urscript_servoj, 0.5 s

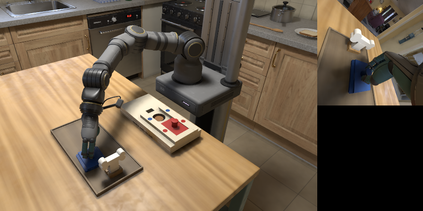R joints -157 -75 -103 65 -69 41 -14, 656 190 37, 16 0 -99, 64 76 10, 15, tips 13 21 105, 17 51 105, 3 47 106. Torso joints 540. Base. Camera 846 709 565, -54 -63 -56, -77 64 2
servoj([-2.7328, -1.3149, -1.7966, 1.1390, -1.2015, 0.7224, -0.2417])
rq_move(206)
set_thumb([0.013, 0.021, 0.105])
set_index([0.017, 0.051, 0.105])
set_middle([0.003, 0.047, 0.106])
set_torso([0.540])
set_base([0.000, 0.000, 0.0000])

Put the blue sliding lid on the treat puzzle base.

servoj([-2.5438, -1.1943, -1.7496, 1.4165, -1.1892, 0.7063, -0.1531])
rq_move(254)
set_thumb([0.014, 0.032, 0.102])
set_index([0.017, 0.043, 0.103])
set_middle([0.004, 0.044, 0.103])
set_base([0.000, 0.000, 0.0003])
